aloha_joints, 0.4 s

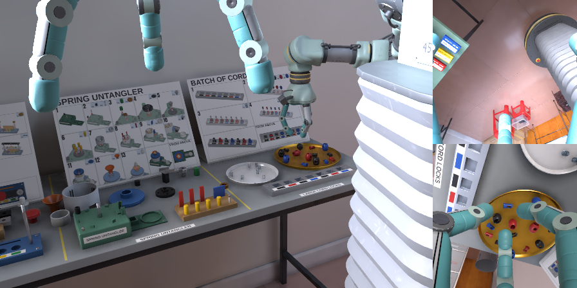R joints -51 45 53 113 102 -116 104, 129 -586 138, 0 1 -100, 16 -99 -1, 32, tips 0 -24 147, 21 12 147, -21 12 147. L joints 122 37 -109 80 -105 118 -90, 538 260 497, 0 0 -100, 0 -100 0, 142, tips 0 82 147, 71 -41 147, -71 -41 147. Torso joints 470. Base. Camera 536 581 553, -12 -93 -34, -99 15 -5
[2.137, 0.649, -1.906, 1.391, -1.836, 2.062, -1.578, 1.00, 0.000, 0.082, 0.147, 0.071, -0.041, 0.147, -0.071, -0.041, 0.147, -0.882, 0.780, 0.929, 1.964, 1.777, -2.020, 1.822, 0.22, 0.000, -0.024, 0.147, 0.021, 0.012, 0.147, -0.021, 0.012, 0.147, 0.470, 0.000, 0.000, 0.000]

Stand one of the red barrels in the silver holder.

[2.136, 0.649, -1.906, 1.392, -1.836, 2.062, -1.577, 1.00, 0.000, 0.082, 0.147, 0.071, -0.041, 0.147, -0.071, -0.041, 0.147, -0.815, 0.821, 0.936, 1.638, 1.704, -1.911, 2.365, 0.22, 0.000, -0.024, 0.147, 0.020, 0.012, 0.147, -0.020, 0.012, 0.147, 0.471, 0.000, 0.000, 0.001]
